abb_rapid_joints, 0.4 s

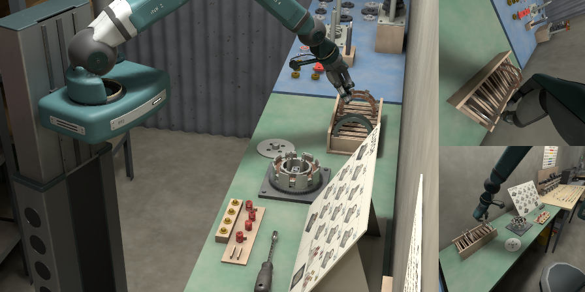R joints -56 53 80 10 -56, 467 561 161, 53 -11 -84, -14 97 -22, 4, tips 15 33 125, 16 61 125, 6 44 74. Torso joints 774. Base. Camera 1182 -1097 1041, -50 71 -50, 83 56 -2
MoveAbsJ [-55.6,52.9,80.0,10.5,-56.1], vmax, fine, tool0;
g_MoveTo 4.3;
Set_thumb [15.5,33.0,124.7];
Set_index [15.9,61.1,125.5];
Set_middle [6.4,43.6,74.2];
Set_torso [774.4];
Set_base [0.0,0.0,0.0];

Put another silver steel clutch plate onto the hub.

MoveAbsJ [-55.2,56.3,77.2,9.6,-55.8], vmax, fine, tool0;
g_MoveTo 3.8;
Set_thumb [15.6,33.1,124.7];
Set_index [15.9,60.6,124.8];
Set_middle [6.3,43.6,73.5];
